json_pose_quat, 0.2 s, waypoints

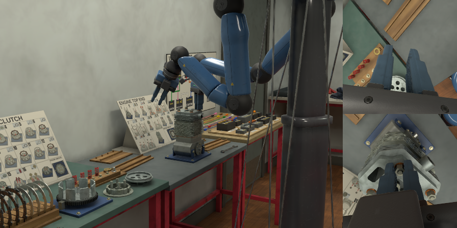R 543 98 1029, 0 0 -100, -100 0 0, 14. L 364 390 1101, 44 27 -85, -28 -86 -42, 22. Base. Camera -1344 1064 1349, 90 -39 -17, -40 -92 0
{"right": {"position": [0.543, 0.098, 1.029], "rotation": [0.001, -0.708, 0.706, -0.001], "gripper": 0.014}, "left": {"position": [0.364, 0.390, 1.101], "rotation": [0.183, -0.945, 0.185, -0.199], "gripper": 0.022}, "base": [0.000, 0.000, 0.000]}

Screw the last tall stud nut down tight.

{"right": {"rotation": [0.002, -0.707, 0.707, -0.001], "gripper": 0.029}}
